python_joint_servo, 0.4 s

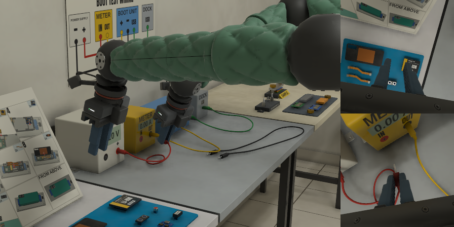R joints 94 30 -111 89 -112 74 -80, 926 -154 822, 34 -24 -91, -57 -82 0, 10. L joints 99 38 -106 78 -87 66 -157, 988 255 929, 25 -8 -97, -30 -95 0, 26. Torso joints 610. Base. Camera 587 1404 1349, 19 -94 -27, -98 -20 1
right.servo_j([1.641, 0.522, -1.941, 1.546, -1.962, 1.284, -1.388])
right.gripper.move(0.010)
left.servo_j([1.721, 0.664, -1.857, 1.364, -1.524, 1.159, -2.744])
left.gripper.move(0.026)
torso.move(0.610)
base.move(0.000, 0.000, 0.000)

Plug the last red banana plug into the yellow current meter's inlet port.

right.servo_j([1.636, 0.561, -1.956, 1.490, -1.951, 1.104, -1.753])
right.gripper.move(0.000)
left.servo_j([1.721, 0.664, -1.857, 1.363, -1.523, 1.159, -2.744])
